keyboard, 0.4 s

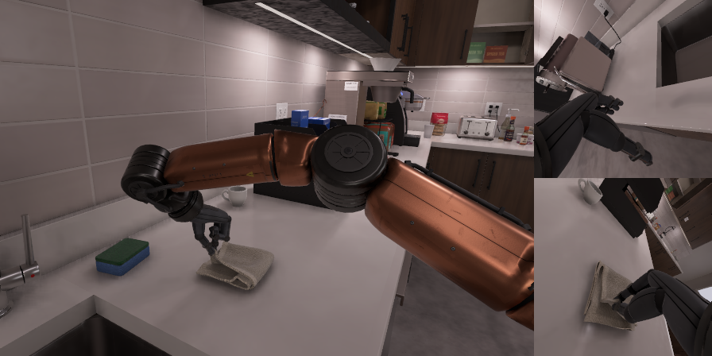R -97 312 561, 7 100 5, 73 -9 67, 0, tips 11 33 103, 14 40 105, 6 38 53, -8 37 47. L -83 251 -141, 0 100 0, 96 0 28, 81, tips 13 10 103, 18 -89 104, 3 -89 105, -11 -90 102. Camera 372, 1 28 96, 100 -3 0

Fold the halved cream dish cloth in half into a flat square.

R> a3 f7 s1 i1 q2 l1
